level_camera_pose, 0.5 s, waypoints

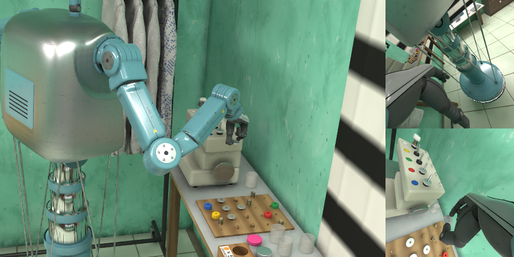R 192 767 1677, 1 100 0, 63 0 77, 12, tips 17 28 107, 18 64 108, 7 44 63. L -458 924 1982, -7 100 6, -62 -9 78, 96, tips 15 12 123, 21 -106 124, 4 -106 125. Base. Camera 1752, 3 40 92, 100 -6 0
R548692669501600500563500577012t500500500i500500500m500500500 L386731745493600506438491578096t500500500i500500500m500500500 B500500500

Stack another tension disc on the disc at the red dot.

R539682696501600500563499578000t500504498i501494497
